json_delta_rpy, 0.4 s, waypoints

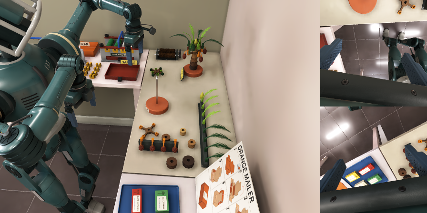R 288 1 1185, 0 0 -100, 0 100 0, 110. L 314 398 1212, 0 0 -100, 0 -100 0, 110. Base. Camera 790 -542 1823, -26 70 -66, 94 35 0

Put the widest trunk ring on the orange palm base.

{"right": {"position": {"x": 0.5, "y": 1.2, "z": -0.1}, "rotation": {"roll": -0.1, "pitch": 0.0, "yaw": 0.0}}, "left": {"position": {"x": 0.6, "y": 1.2, "z": -0.7}, "rotation": {"roll": -0.1, "pitch": 0.1, "yaw": 0.0}}, "base": {"forward": 19.5, "left": 39.3, "turn_left": 2.5}}
